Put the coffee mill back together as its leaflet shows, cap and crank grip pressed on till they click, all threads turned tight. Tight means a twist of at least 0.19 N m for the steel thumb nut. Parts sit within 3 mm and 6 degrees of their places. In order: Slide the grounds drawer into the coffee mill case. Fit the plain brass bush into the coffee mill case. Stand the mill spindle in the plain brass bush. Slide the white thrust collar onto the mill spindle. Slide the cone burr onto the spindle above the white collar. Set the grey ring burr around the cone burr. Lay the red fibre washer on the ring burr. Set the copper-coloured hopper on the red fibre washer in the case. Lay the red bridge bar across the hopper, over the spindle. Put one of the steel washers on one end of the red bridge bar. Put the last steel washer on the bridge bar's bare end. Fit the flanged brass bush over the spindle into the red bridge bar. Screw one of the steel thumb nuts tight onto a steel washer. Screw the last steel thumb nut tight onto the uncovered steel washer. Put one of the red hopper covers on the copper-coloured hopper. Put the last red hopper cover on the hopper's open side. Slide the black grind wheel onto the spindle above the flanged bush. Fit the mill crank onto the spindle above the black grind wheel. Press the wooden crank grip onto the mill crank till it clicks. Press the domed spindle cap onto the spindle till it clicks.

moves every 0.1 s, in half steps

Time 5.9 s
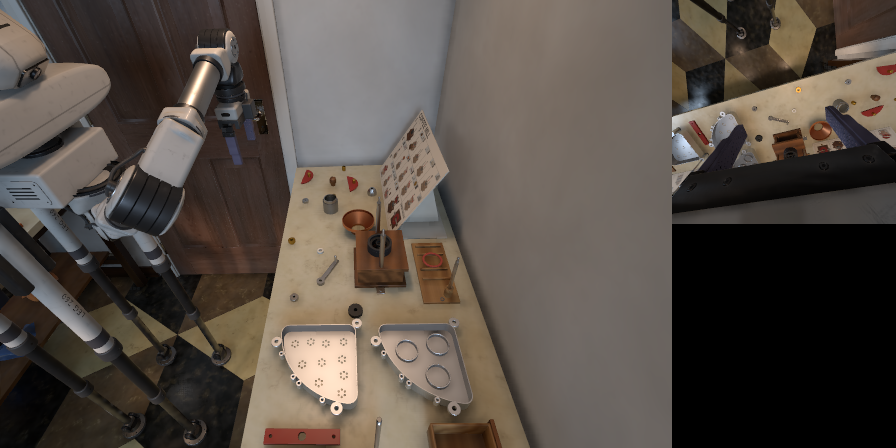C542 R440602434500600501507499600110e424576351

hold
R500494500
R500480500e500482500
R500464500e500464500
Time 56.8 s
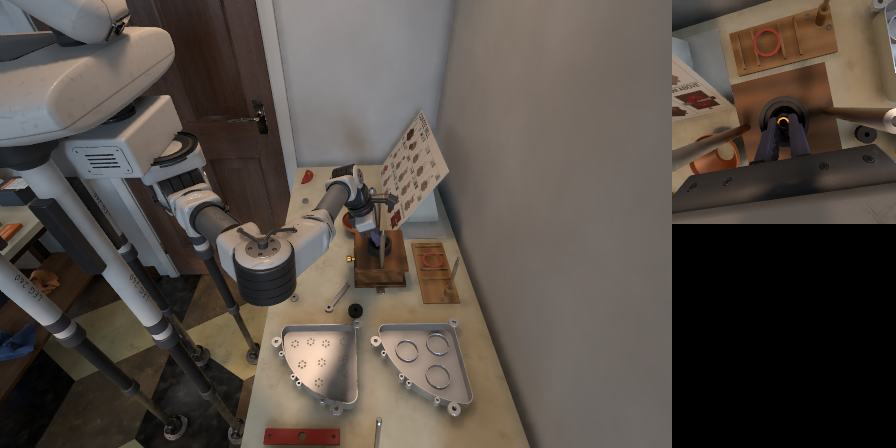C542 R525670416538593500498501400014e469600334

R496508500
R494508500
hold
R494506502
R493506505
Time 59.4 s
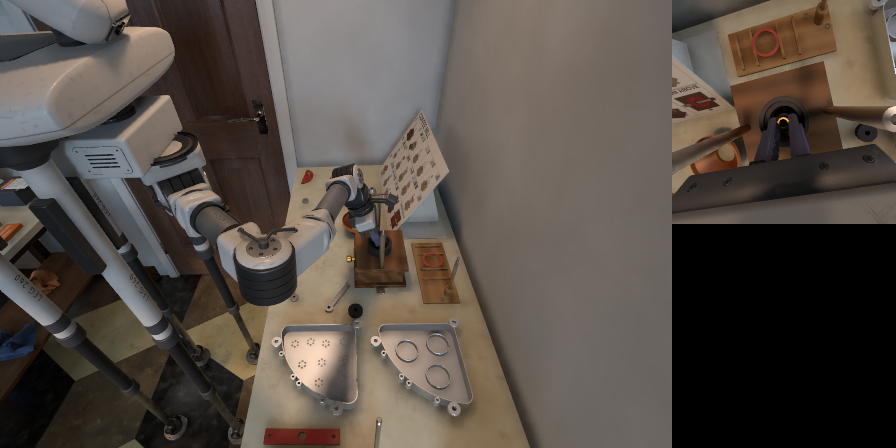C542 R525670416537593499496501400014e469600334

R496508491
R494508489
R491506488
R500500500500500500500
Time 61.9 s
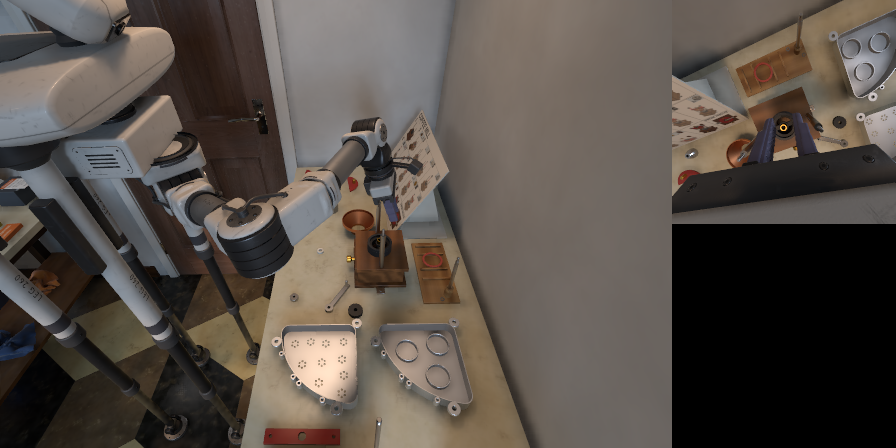C542 R534640409528596495478501402025e468585336

R576504452504536518500
R579522449504536518500
R579528449506536515500
R578530451506536515500
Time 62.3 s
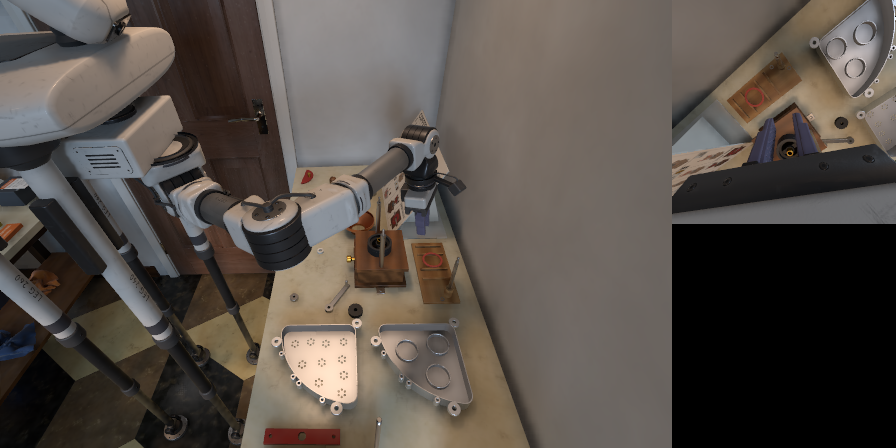C542 R551644398514599493453501412025e474588342

R579530453508536516500
R577530456510536515500
R572528458509534512500
R554522467505526509500
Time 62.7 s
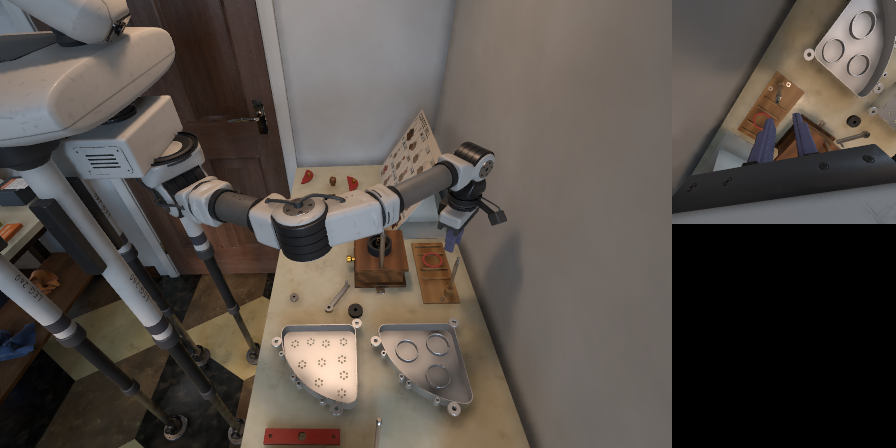C542 R567650389501600499432500427025e483594351

R533514479504518505500
R516506492
R506502498
hold
hold
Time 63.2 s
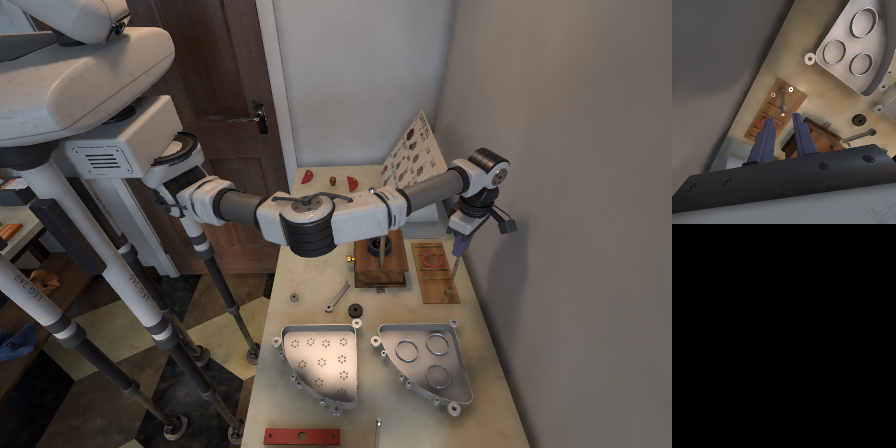C542 R570651387500600500428500431025e486596355

R502514499
R503530501
R501542502
R501544502
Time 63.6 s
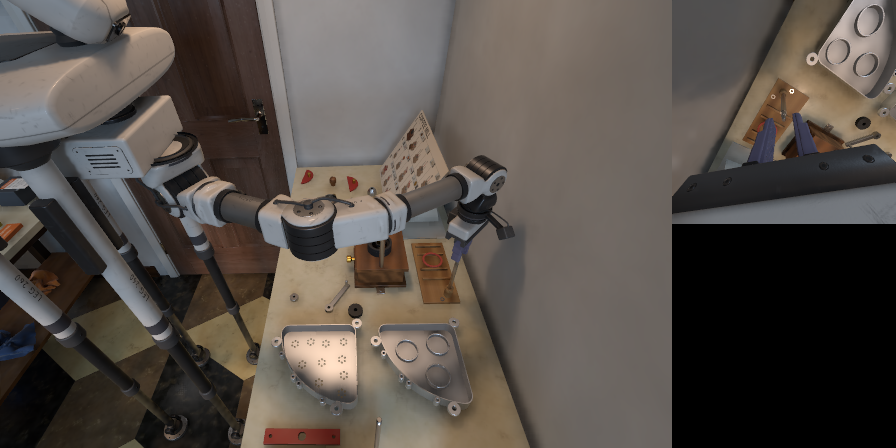C542 R570656387500600500428500431025e486599355

R502546499
R500546500
R500540500
R500532500
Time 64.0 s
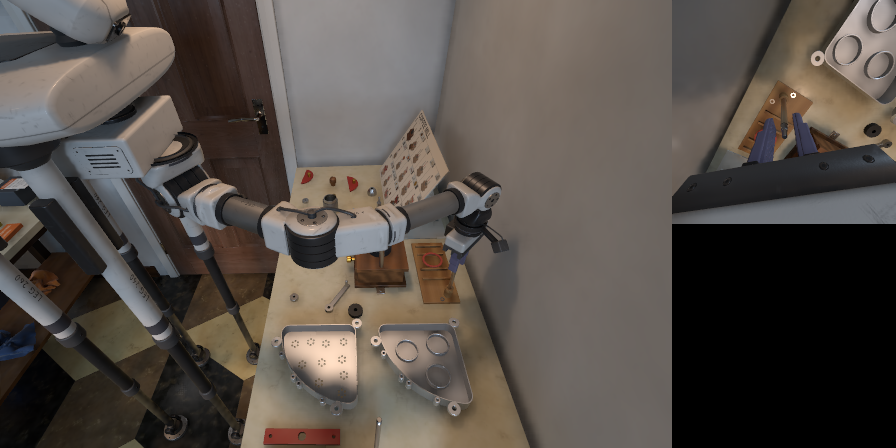C542 R570666387500600500428500431025e486603355

R500518500
hold
hold
R500500500500500500475
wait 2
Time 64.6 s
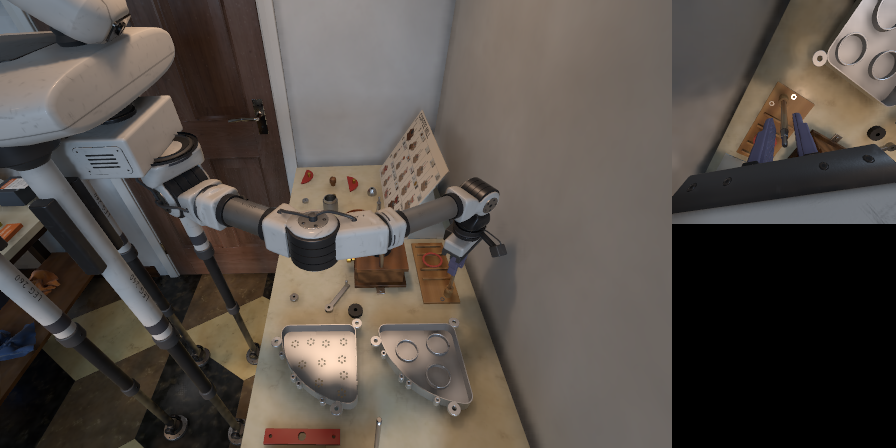C542 R570668387500600500428500431025e486605355

hold
hold
hold
hold
hold
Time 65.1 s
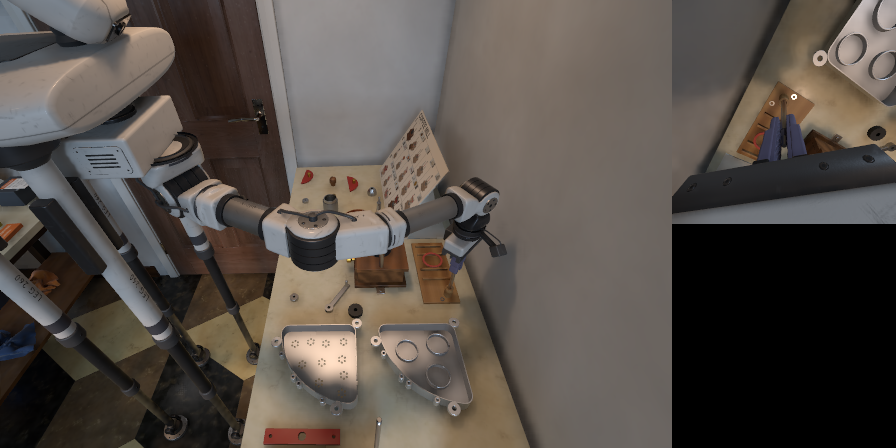C542 R570668387500600500428500431009e486605355

R500484500
R500466500
R502438499
R498416501
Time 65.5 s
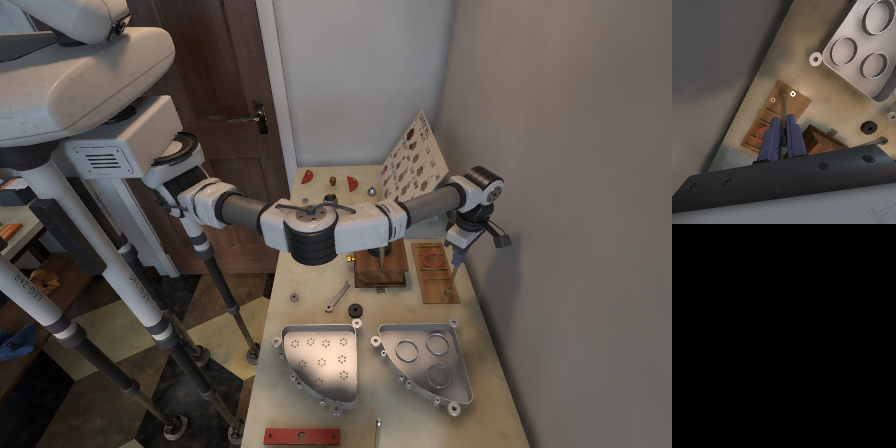C542 R570659387500600500428500431009e486601355

R484410508500490500500
R466420517500478500500
R442442533500462500500
R423462544501450502500e468484461
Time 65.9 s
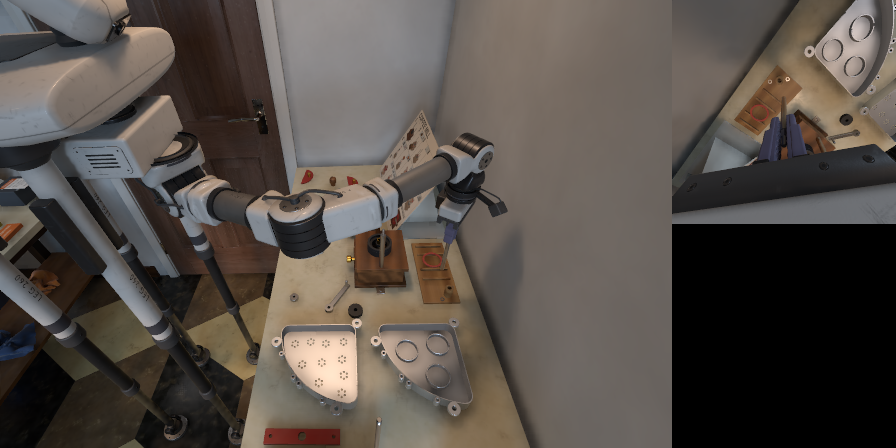C542 R561644392501600499444500417009e482592351

R413472548501444502500
R411472548501442502500
R412474550501444502500
R412478550501446502500
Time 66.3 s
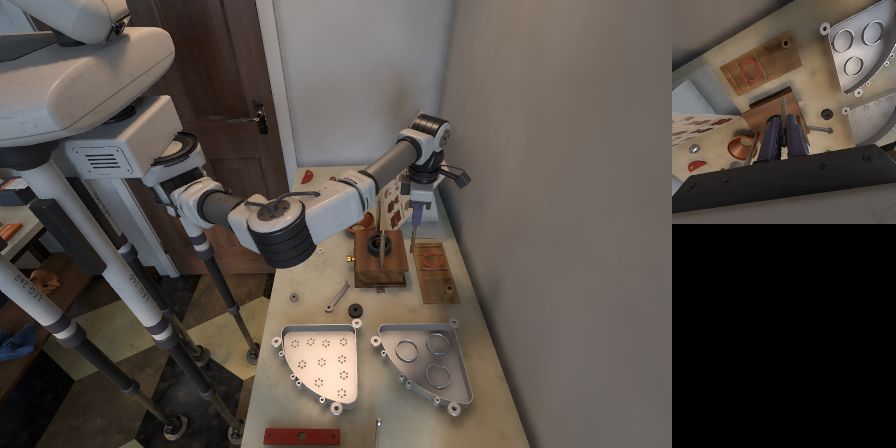C542 R542638403500600499483499402009e476589344

R415484547501446502500
R420490543501446502500
R440496533501458502500
R464500522501474502500
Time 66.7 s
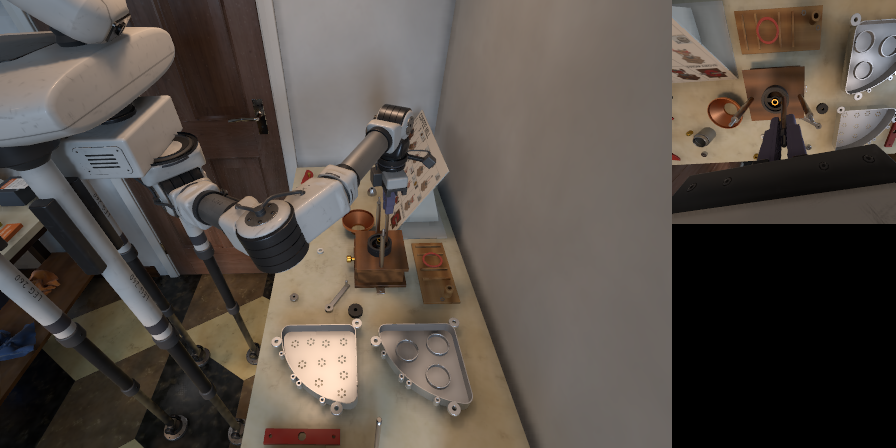C542 R527636411500600499517499401009e473588341

R483500511501488502500
R495500504
hold
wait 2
R500502504502498499500
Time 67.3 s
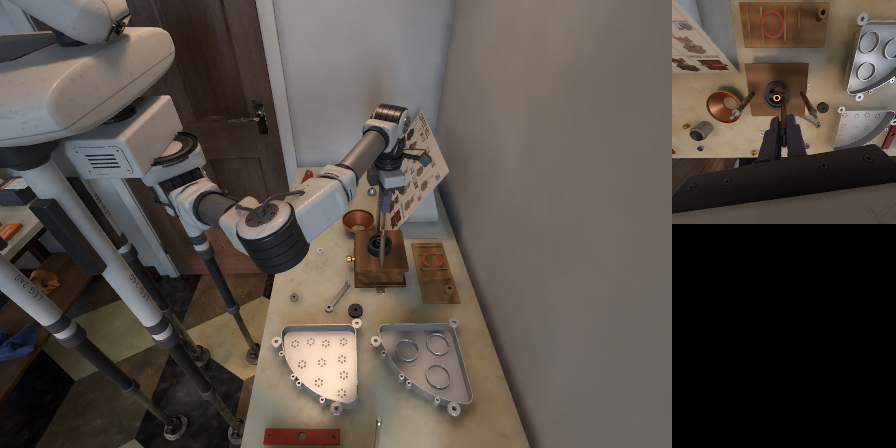C542 R526637412499600499520499402009e473588341

R498504507502496499500
R497506510499496498500
R497506510500496500500
R497506510500496500500
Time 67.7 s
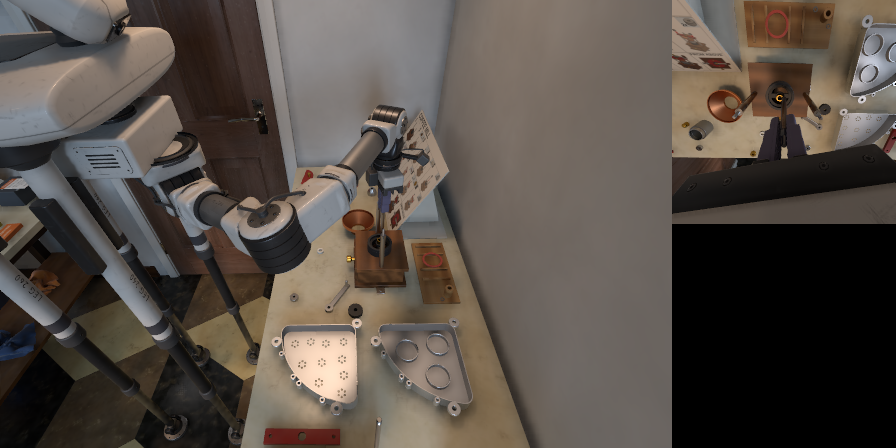C542 R525638414500600500523500403009e474589341

R499506509
R499506509
R497508510
R498510507
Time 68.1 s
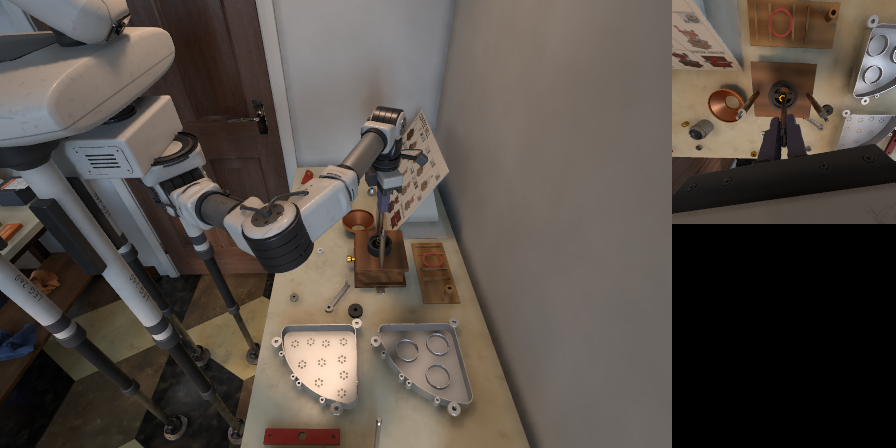C542 R525639416500600500524500403009e475590342

R499510503
R500510500
R500510500
R500510500
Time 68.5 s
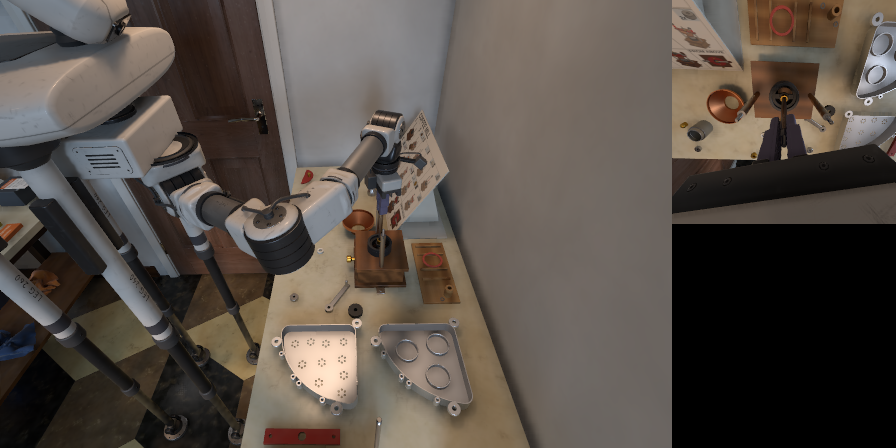C542 R525642417500600500524500403009e475591342

R500510500
R500510500
R500512500
R500512500
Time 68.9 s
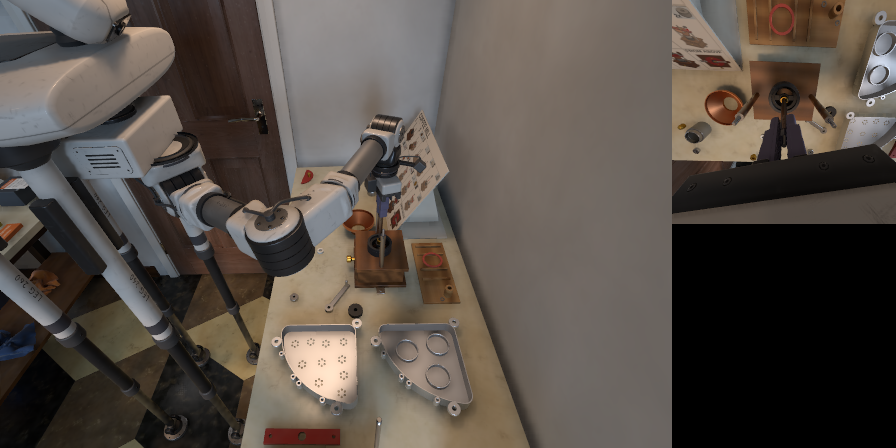C542 R525644417500600500524500403009e475592342

R500508500
R500504500
hold
hold
R500502500500500500510
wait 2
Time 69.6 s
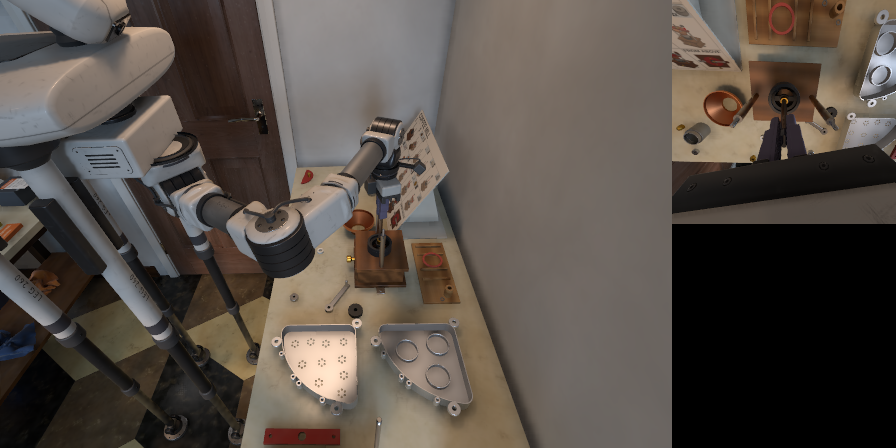C542 R525645417500600500524500403009e475592342

hold
hold
hold
hold
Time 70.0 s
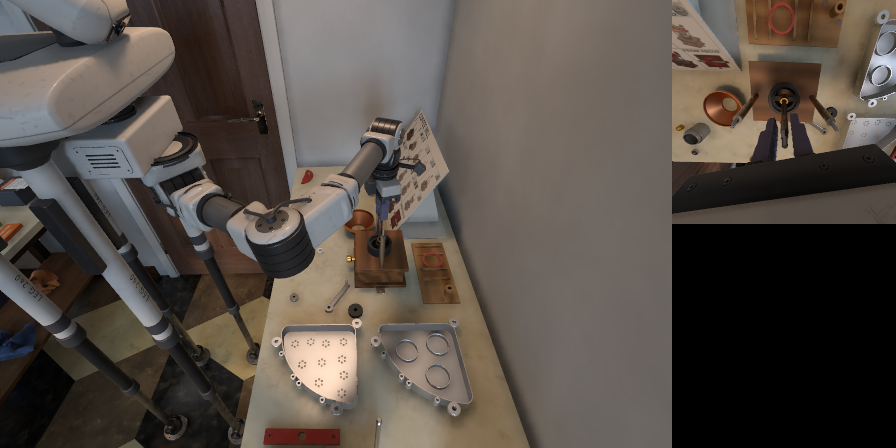C542 R525645416500600500524500403019e475592342

hold
hold
hold
R500484500e500500500
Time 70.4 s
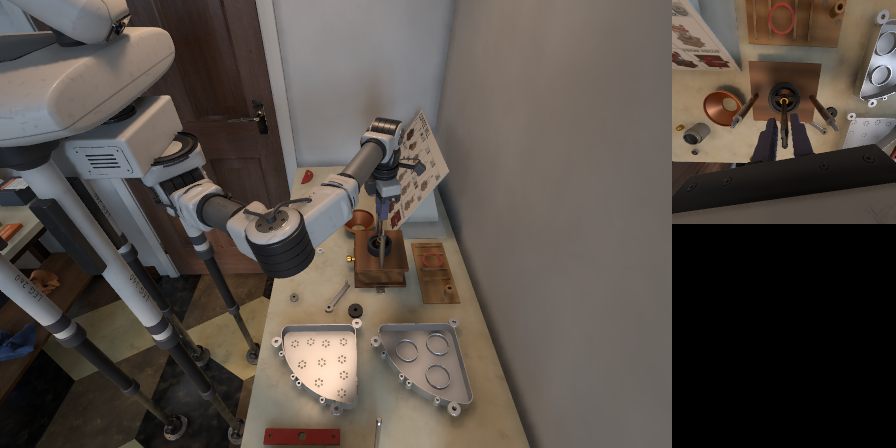C542 R525645417500600500524500403019e475592342

R500466500
R500440500
R498422501500496500519
R479428508502484495500
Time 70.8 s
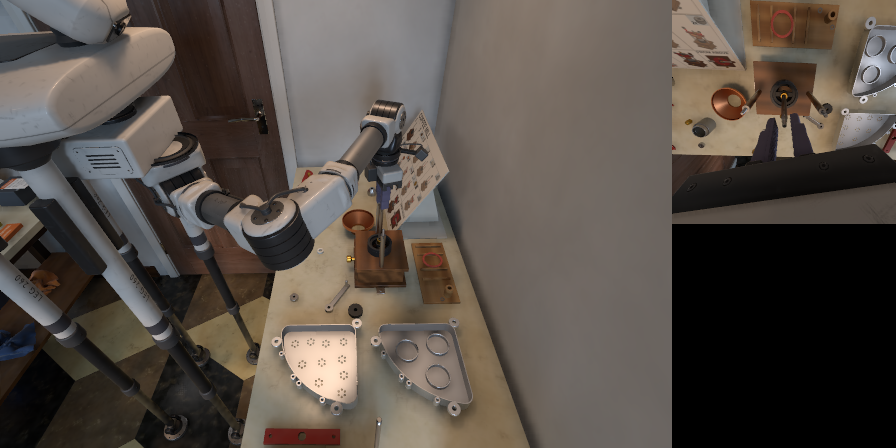C542 R525633417500600500525500403019e475587342

R457452516505470490500
R444490521506458487500
R441526525507454485500
R443558524508460486500
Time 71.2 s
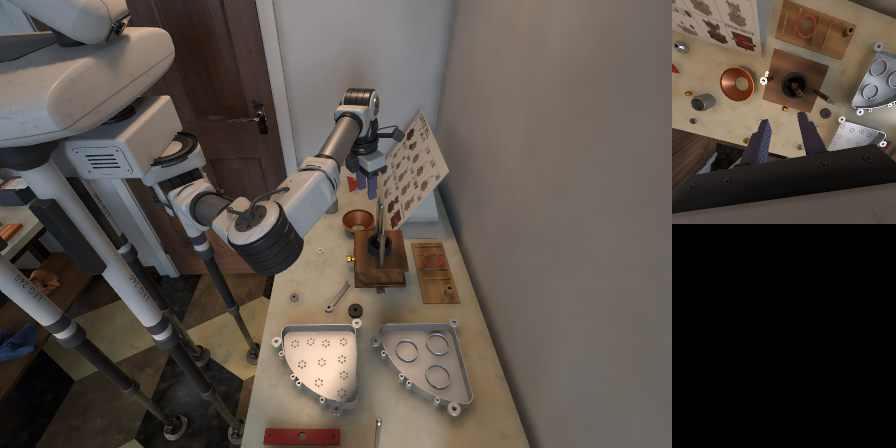C542 R514630421510599505551500414038e470588338

R446576521507468491500
R450586521508470493500e487566477
R453588522508470493500
R452588520508470493500
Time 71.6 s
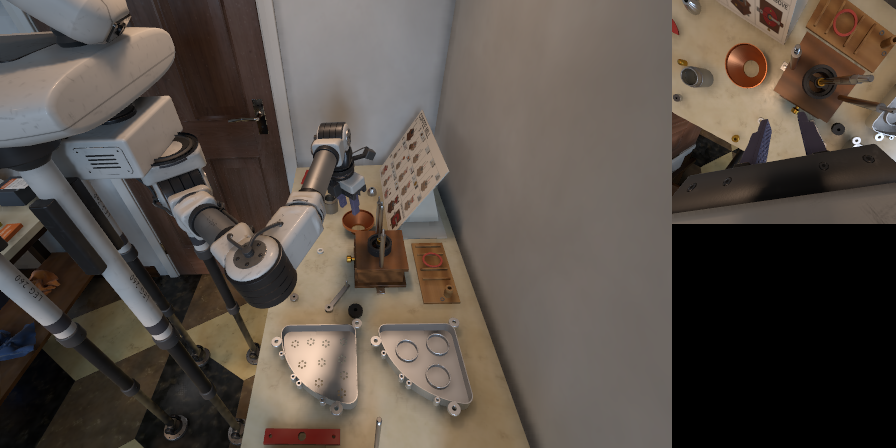C542 R503648426514598513570500429038e467601333

R452588520511470494500
R452588520511472494500
R455588521509472495500
R462590523511468494500
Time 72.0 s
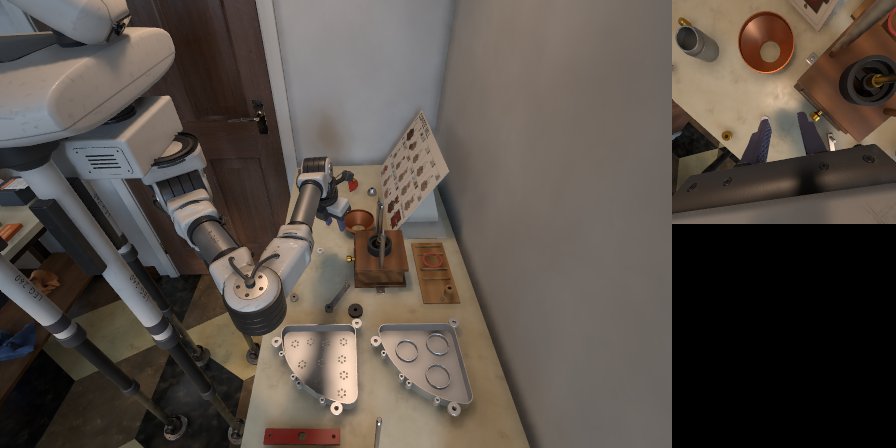C542 R493668430515596523584500446038e462614329

R464590524512462493500
R457584521511466496500
R451574517509472496500
R459554509507482497500
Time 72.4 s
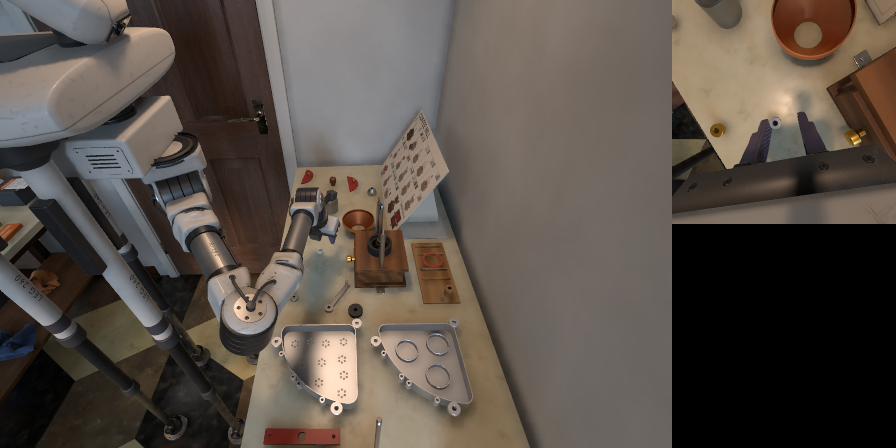C542 R484686435512593534595500468038e456626327

R472532504504490499500
R485512501
hold
R500500500
